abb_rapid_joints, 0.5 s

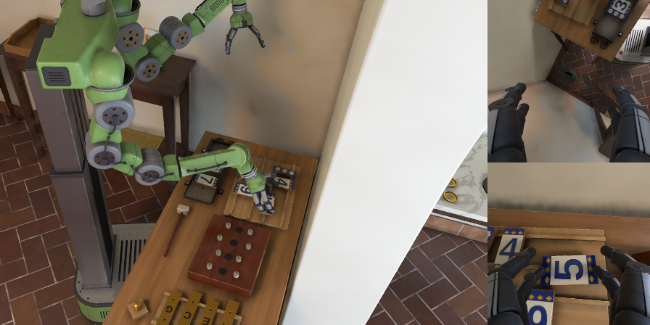R joints -10 -17 53 58 145 75 -83, 604 -160 865, 55 -12 -83, -26 -97 -3, 98, tips 18 -58 147, 18 57 147, -18 48 148, -18 -48 148. L joints 33 23 85 11 132 153 94, 549 426 1162, 19 -17 -97, -98 -9 -17, 126, tips 18 74 147, 18 -74 147, -18 -74 147, -18 74 147. Torso joints 771. Base. Camera 268 -1269 2209, 14 69 -71, 99 -11 8
T_ROB_R: MoveAbsJ [-10.0,-16.5,53.3,58.2,145.2,74.7,-82.5], vmax, fine, tool0;
T_ROB_R: g_MoveTo 98.5;
T_ROB_R: Set_thumb [18.4,-57.5,146.7];
T_ROB_R: Set_index [18.4,57.0,146.8];
T_ROB_R: Set_middle [-18.4,47.6,148.3];
T_ROB_R: Set_ring [-18.4,-47.6,148.3];
T_ROB_L: MoveAbsJ [33.0,22.7,85.3,11.4,131.7,152.6,94.3], vmax, fine, tool0;
T_ROB_L: g_MoveTo 126.1;
T_ROB_L: Set_thumb [18.4,74.0,146.6];
T_ROB_L: Set_index [18.4,-74.1,146.5];
T_ROB_L: Set_middle [-18.4,-74.1,146.5];
T_ROB_L: Set_ring [-18.4,74.1,146.5];
Set_torso [771.4];
Set_base [0.0,0.0,0.0];

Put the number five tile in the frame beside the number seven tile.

T_ROB_R: MoveAbsJ [-29.2,-24.6,58.6,62.2,107.5,108.5,-43.8], vmax, fine, tool0;
T_ROB_R: g_MoveTo 98.8;
T_ROB_R: Set_index [18.4,57.3,146.7];
T_ROB_R: Set_middle [-18.4,25.8,146.8];
T_ROB_R: Set_ring [-18.4,-25.8,146.8];
T_ROB_L: MoveAbsJ [32.9,22.8,85.1,11.4,131.7,152.5,94.4], vmax, fine, tool0;
Set_base [-0.1,-0.1,0.0];
